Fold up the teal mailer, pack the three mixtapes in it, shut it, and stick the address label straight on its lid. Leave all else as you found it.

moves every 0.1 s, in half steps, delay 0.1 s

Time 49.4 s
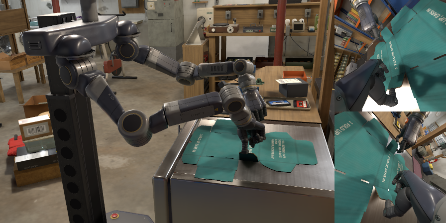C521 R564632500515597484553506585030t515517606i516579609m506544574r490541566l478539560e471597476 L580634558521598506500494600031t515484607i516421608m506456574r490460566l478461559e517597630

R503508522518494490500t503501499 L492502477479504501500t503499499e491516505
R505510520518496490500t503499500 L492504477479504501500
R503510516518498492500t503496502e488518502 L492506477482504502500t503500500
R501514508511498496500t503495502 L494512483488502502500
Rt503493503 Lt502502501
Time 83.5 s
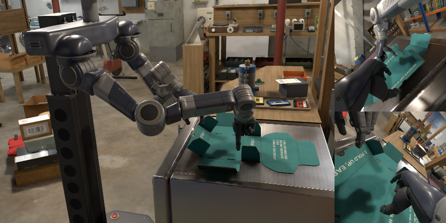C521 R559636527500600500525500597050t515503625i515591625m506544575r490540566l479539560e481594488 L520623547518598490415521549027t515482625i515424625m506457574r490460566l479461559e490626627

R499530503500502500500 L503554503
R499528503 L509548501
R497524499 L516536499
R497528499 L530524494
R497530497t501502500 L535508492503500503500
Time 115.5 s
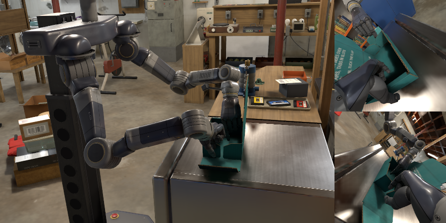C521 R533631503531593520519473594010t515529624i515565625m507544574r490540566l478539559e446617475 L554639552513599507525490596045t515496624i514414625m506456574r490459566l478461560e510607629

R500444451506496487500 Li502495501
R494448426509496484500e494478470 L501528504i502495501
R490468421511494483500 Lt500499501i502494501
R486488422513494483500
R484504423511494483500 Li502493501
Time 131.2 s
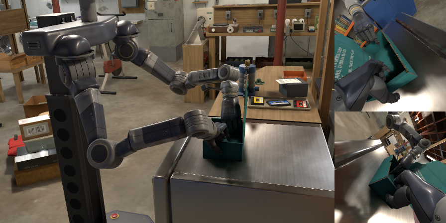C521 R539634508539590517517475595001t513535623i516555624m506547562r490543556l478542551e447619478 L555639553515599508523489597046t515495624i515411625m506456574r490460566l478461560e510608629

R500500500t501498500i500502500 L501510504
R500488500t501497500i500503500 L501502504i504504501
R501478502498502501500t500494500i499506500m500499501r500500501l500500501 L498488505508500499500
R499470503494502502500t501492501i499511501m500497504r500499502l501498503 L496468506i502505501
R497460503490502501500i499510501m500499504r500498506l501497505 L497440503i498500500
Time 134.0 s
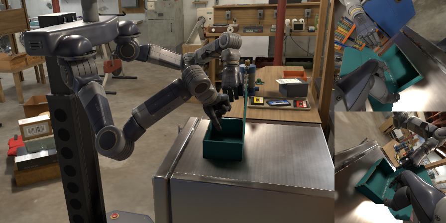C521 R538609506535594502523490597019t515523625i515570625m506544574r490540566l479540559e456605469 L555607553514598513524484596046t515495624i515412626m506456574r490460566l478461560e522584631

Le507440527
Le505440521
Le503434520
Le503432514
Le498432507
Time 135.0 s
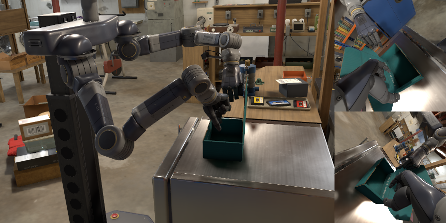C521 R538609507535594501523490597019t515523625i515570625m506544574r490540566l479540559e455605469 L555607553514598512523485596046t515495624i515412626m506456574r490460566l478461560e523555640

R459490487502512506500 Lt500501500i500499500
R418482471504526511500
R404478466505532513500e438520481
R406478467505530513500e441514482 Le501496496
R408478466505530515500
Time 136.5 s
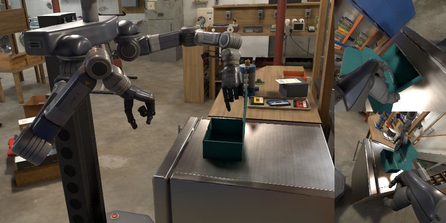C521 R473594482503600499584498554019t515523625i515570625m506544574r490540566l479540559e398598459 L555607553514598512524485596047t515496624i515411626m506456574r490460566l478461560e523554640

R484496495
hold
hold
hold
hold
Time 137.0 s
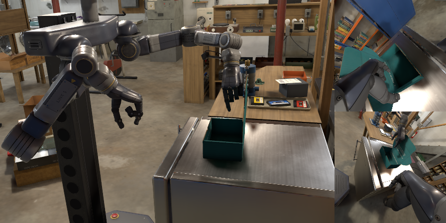C521 R467593479499600501588501548019t515523625i515570625m506544574r490540566l479540559e393597460 L555607553514598512524485596047t515496624i515411626m506456574r490460566l478461560e523554640

hold
R499496503 L497496503
hold
L499498503
hold
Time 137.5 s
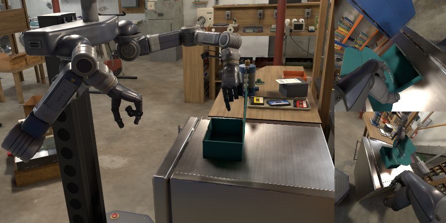C521 R466593479499600501588501548019t515523625i515570625m506544574r490540566l479540559e393597460 L555607553514598512524485596047t515496624i515411626m506456574r490460566l478461560e523554640

hold
B499503498
B496510492
B492521482
B488531473
B484541466
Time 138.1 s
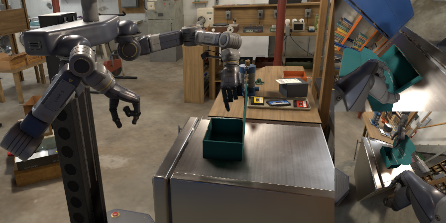C521 R464593481499600501589501546019t515523625i515570625m506544574r490540566l479540559e390596466 L554607553515598512526484595047t515496624i515411626m506456574r490460566l478461560e524554642

B481549460
B479555455
B479558451
B479560450
R500500500 B479560450
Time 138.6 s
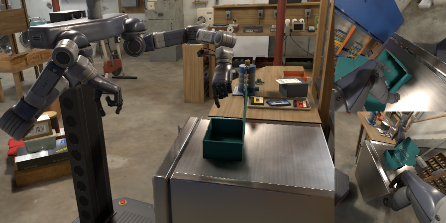C521 R446593506499600501595501531019t515523625i515570625m506544574r490540566l479540559e371596501 L547607562516598509541485590047t515496624i515411626m506456574r490460566l478461560e532554654

B479557452
B480552455
B483546461
B486538468
B489529476
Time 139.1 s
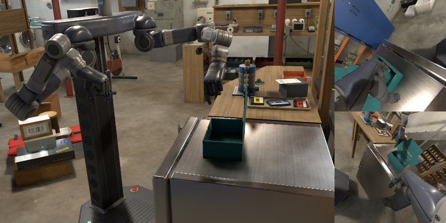C521 R433593535499600501599501514019t515523625i515570625m506544574r490540566l479540559e358597542 L542607572518598506556485581047t515496624i515411626m506456574r490460566l478461560e544554664

B492518484
B497508492
B500507491
B501518480
B502532463
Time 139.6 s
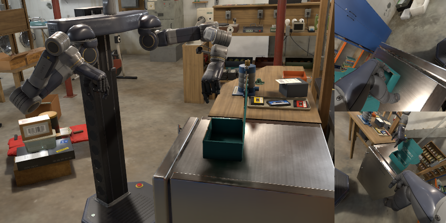C521 R429593543499600501600501508019t515523625i515570625m506544574r490540566l479540559e355597556 L540607574518598505561485578047t515496624i515411626m506456574r490460566l478461560e548554666

B503545449
B504553440
B505558434
B505558432
B505555436
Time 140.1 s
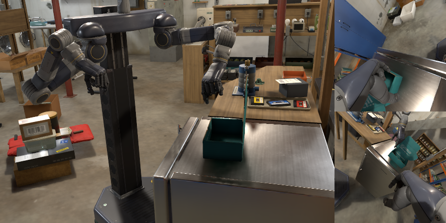C521 R427592562499600501599501488019t515523625i515570625m506544574r490540566l479540559e356596588 L542607570519598501575485564047t515496624i515411626m506456574r490460566l478461560e567554659

B504548444
B503538455
B502526468
B501512485
hold
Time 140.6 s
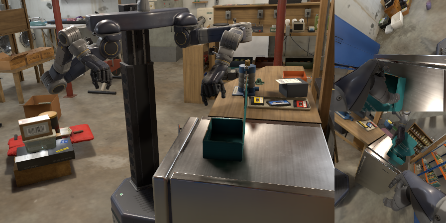C521 R427592579499600501595501469019t515523625i515570625m506544574r490540566l479540559e363597620 L542607565518598498586485548047t515496624i515411626m506456574r490460566l478461560e583554647

hold
hold
hold
hold
hold
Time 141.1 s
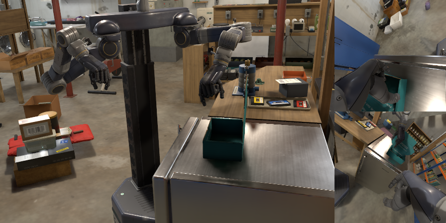C521 R426593579500600501595501468019t515523625i515570625m506544574r490540566l479540559e363597620 L540607564519598498587484548047t515496624i515411626m506456574r490460566l478461560e583554647

hold
hold
L533506530497486501500
L569512561496474500500e544502583
L583514574495470502500e545500601
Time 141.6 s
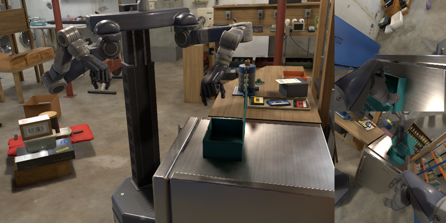C521 R426593579500600502595501468019t515523625i515570625m506544574r490540566l479540559e363597620 L543608566519598498584485551047t515496624i515411626m506456574r490460566l478461560e586554650

L582516573497470503500e535504599
L581518570497470503500e527504599
L580516568497470501500
L578514567497470501500
L578516567495470502500e504508591
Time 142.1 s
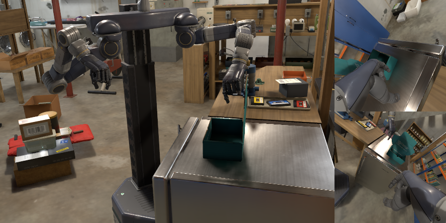C521 R426593579500600501595501468019t515523625i515570625m506544574r490540566l479540559e363597620 L566612586518598499566489574047t515496624i515411626m506456574r490460566l478461560e595555678

L581516568495470502500e497506591
L581514570497470501500e492506588
L579514569497470501500e487508579
L578516567496470500500e483514573
L578516567496472500500e480516570
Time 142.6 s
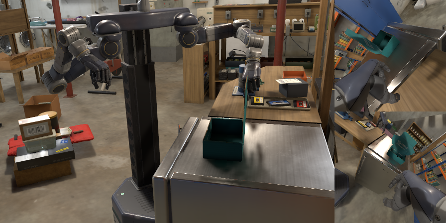C521 R426593579500600501595501468019t515523625i515570625m506544574r490540566l479540559e363597620 L588617604516599500542493590047t515496624i515411626m506456574r490460566l478461560e594558704

L580514568497472501500e478512565
L580514568497472501500e478514556
L578516567496472500500e478516551
L580514568496472500500e477514547
Re500500496 L580514568497472501500e479516539
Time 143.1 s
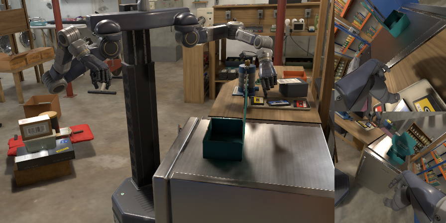C521 R426593579500600501595501468019t515523625i515570625m506544574r490540566l479540559e363597620 L610621623515599500516497599047t515496624i515411626m506456574r490460566l478461560e587562721

L578514567497472501500e478518534
L573512563498474499500e482516527
L544508539498484499500e489508515
L512502512
hold
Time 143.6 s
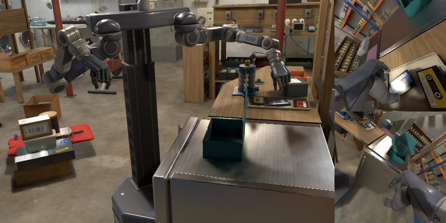C521 R427593579499600501595501468019t515523625i515570625m506544574r490540566l479540559e363597620 L629625639514599501493500600047t515496624i515411626m506456574r490460566l478461560e582566729

hold
L497498501
hold
hold
L498498499
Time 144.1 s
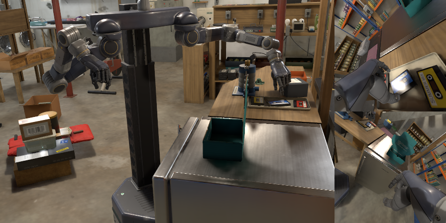C521 R426593579500600501595501468019t515523625i515570625m506544574r490540566l479540559e363597621 L629625639514599501493500600047t515496624i515411626m506456574r490460566l478461560e582566729

hold
hold
hold
L498526504500498500500t500496500i500503500
L498552504t500491500i500507500m500500498r500500498l500500498
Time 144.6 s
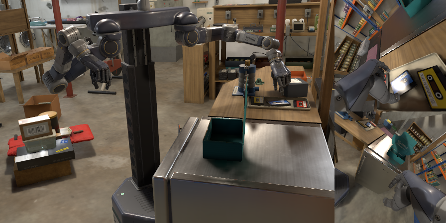C521 R426593579500600501595501468019t515523625i515570625m506544574r490540566l479540559e363596621 L629625638514599501493500600047t515496624i515411626m506456574r490460566l478461560e582566729

L500556504t500499500i500501500m501500500r499500500l501500500
L501546503m500500501r499500500e500520496
L499536502m500500501r500500501
L497528501
L497516501
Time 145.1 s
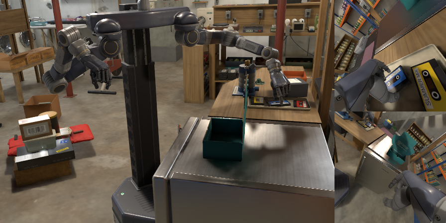C521 R427593579500600501595501468019t515523625i515570625m506544574r490540566l479540559e363596621 L630638639514599501492500600044t515494624i515413626m506456575r490460566l479461560e582573728

L499504502
Li500499500
hold
Lt500495500i500504500
Lt500494500i500505500
hold
Lt501495500i500505500
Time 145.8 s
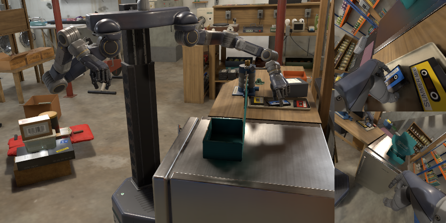C521 R426593579500600501595501468019t515523625i515570625m506544574r490540566l479540559e363597621 L629640639514599501492500600042t514492624i515414625m506456574r490460566l479461560e582574728

Lt501499500i500502500
Lt501493500i501507500m500500499r500500499l500500499
Lt501488500i501513500m500500497r500500497l500500497
Lt501484499i501516499
Lm500500497r500500497
Lt501484499i501515499m500500497r500500497l501499497
Lm500500497
Lm500500497r500500497
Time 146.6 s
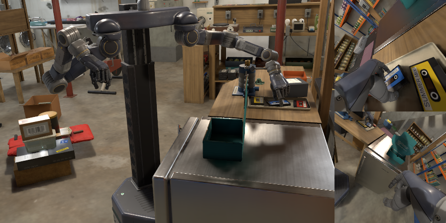C521 R426593579500600501595501468019t515523625i515570625m506544574r490540566l479540559e363596621 L629640639514599501492500600039t514490624i515416625m506456570r490460562l479460556e582574728

Lm500500497r500500497l500500498
L499498502
L499470502m500500497r500499497l500500498
L496440500
L484432493m500500497l500499498e500458509
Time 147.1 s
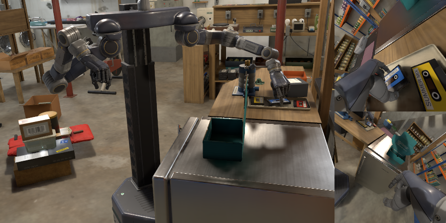C521 R427593579499600501595501468019t515523625i515570625m506544574r490540566l479540559e363597620 L630636639514599501492500600039t514490624i515416625m506456566r490460558l479460553e582573728

L468438484500502500500e503458503
L453448473500504500500m500499498r499499499e506458496
L444458464500504500500
L432468455500506500500
L421472450500506500500r500498499l500499500e512470483
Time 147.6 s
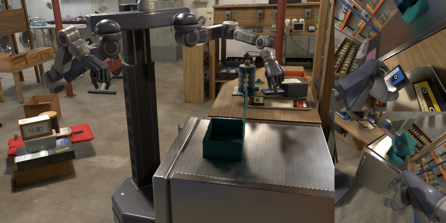C521 R426593579500600501595501468019t515523625i515570625m506544574r490540566l479540559e363597620 L618621631514599501495500600039t514490624i515416625m506455563r490459556l478459551e583562729

L416476448500506500500e515464476
L416478448500508500500e518464464
L414478447499508502500e518468460
L414476447498506499500e517466455
L414476447500506500500e520468450
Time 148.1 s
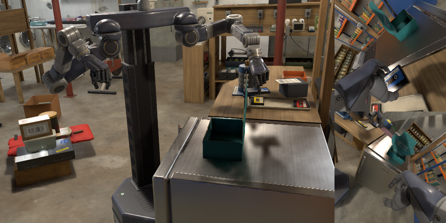C521 R426593579499600501595501468019t515523625i515570625m506544574r490540566l479540559e363597620 L595615616514599500501500600039t514490624i515416625m506455563r490457556l478458551e587553721

L416478448499506502500e519472441
L416480448499506502500e517472431
L417480446500508500500e520496426
L417480444500508500500e520516419
L421484441498506499500e516516413
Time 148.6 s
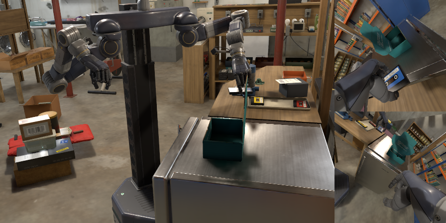C521 R426593579500600501595501468019t515523625i515570625m506544574r490540566l479540559e363597621 L572609601514599499508500600039t514490624i515416625m506455563r490457556l478458551e592546703

L430488436498506499500e511528404
L439492430499506502500
L450498424499506502500
L462502418500508500500
L473508412500508500500
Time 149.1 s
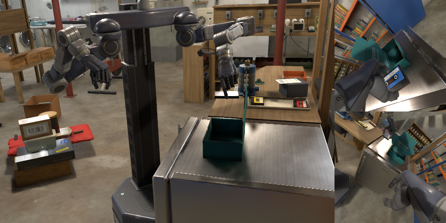C521 R426593579500600501595501468019t515523625i515570625m506544574r490540566l479540559e363596621 L555607581514599498514500599039t514490624i515416625m506455563r490457556l478458551e594551677

L484514406498506499500e477514413
L490516404498506499500e470512415
L490516404498508499500
L491514402498508499500
L492514403497506501500
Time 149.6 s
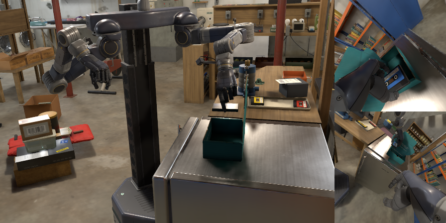C521 R426593579500600501595501468019t515523625i515570625m506544574r490540566l479540559e363597621 L550612554514599498521499598039t514490624i515416625m506455563r490457556l478458551e587556652

L492516403497506501500e446526424
L494514410498506499500e442518429
L498506445
L501502483
hold
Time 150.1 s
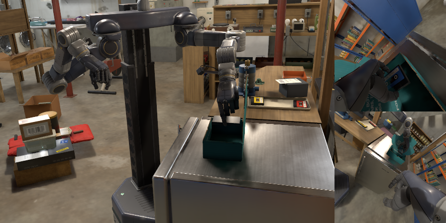C521 R426593579500600501595501468019t515523625i515570625m506544574r490540566l479540559e363597621 L548616532513599497525499597039t514490624i515416625m506455563r490457556l478458551e573561634

hold
hold
hold
L504498502
hold
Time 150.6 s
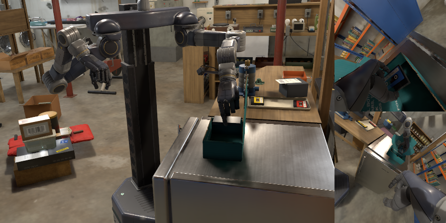C521 R426593579500600501595501468019t515523625i515570625m506544574r490540566l479540559e363597621 L549615533514599497525500597039t514490624i515416625m506455563r490457556l478458551e574562634

hold
hold
L500528504
L498560504
L499568502t500485499i502516499
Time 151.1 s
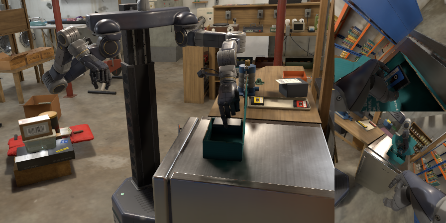C521 R426593579500600501595501468019t515523625i515570625m506544574r490540566l479540559e363597621 L549620533514599497525500597039t514490624i515416625m506455563r490457556l478458551e574563634

L499562502e493530497
L501558503e493526497
L501554503e491528496
L501544503e492526499
L498530504e493518497
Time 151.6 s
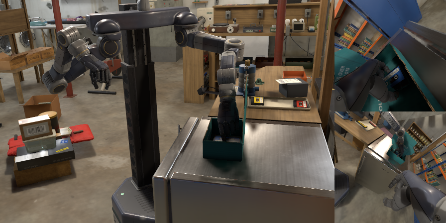C521 R426593579500600501595501468019t515523625i515570625m506544574r490540566l479540559e363597621 L549637533513599497525500597039t514490624i516416626m506455563r490457556l478458551e572572633

L500516504
hold
L501500503
hold
Lt501488499i500511499
Lt500496500i500504500
Lt500501500i500499500
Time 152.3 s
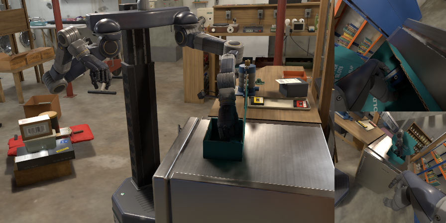C521 R426593579500600501595501468019t515523625i515570625m506544574r490540566l479540559e363597621 L549640533513599496525500597039t514490624i516416625m506455563r490457556l478458551e571574633

Lt500502500i501498500
Lt500503500i500497500
Lt500503500i500497500
Li500497500
Li500497500
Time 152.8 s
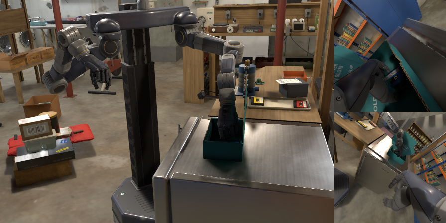C521 R426593579500600501595501468019t515523625i515570625m506544574r490540566l479540559e363597621 L549640533513599496525500597045t514494624i515413625m506455563r490457556l478458551e571574633

L501494503
L501462503i501498500
L501426503i500499500m500501503r500502502l500501502
L500410509500498500500t501500500i500501500m500501506r500501504l500501503e512454503
L499412517500496500500i499501500r500502507l501502505e516446509
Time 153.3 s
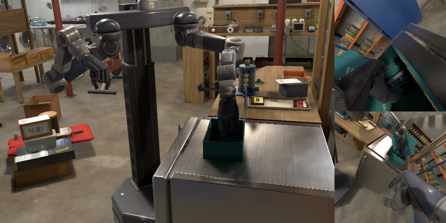C521 R426593579500600501595501468019t515523625i515570625m506544574r490540566l479540559e363597621 L549629533514599496525500597047t514495624i516411625m506456564r490458557l478458552e573571634

L496418529500490500500m500500506l501501503
L494424543500484500500t501500500m500500506r500500504
L494428559500478500500r500500502l501501503
L496436575502474501500m500500503r500500502e526442540
L500442585502470501500r500500502e526440546
